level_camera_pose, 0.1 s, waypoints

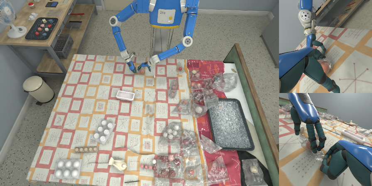R -49 1320 1058, 43 90 5, 11 0 -99, 0, tips 18 38 106, 19 50 108, 7 45 63. L 44 1285 1047, 0 100 0, 98 0 -19, 96, tips 15 12 123, 21 -103 125, 5 -107 125. Base. Camera 2072, -1 86 51, 100 1 0
R488830515543590505511500401000t500500500i500500500m500500500 L511821512500600500598500481096t500500500i500500500m500500500 B500500500

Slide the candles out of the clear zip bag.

R486830515542590505511500401000t503519488i504482486 L511822511500600500598499481095i500498499m499505501
